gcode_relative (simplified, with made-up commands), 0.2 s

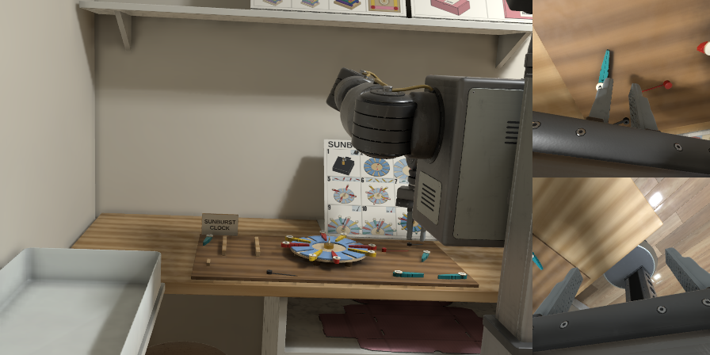R 403 -284 258, 0 0 -100, -50 -87 0, 110. L 530 33 67, 0 0 -100, 47 88 0, 22. Camera -963 526 488, 98 -7 -19, -6 -100 5

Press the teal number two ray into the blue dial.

T1 G91 G1 X0.0 Y-0.1 Z0.0
T2 G91 G1 X-4.9 Y-15.3 Z-15.6 A0.0 B0.0 C0.2 S22.5
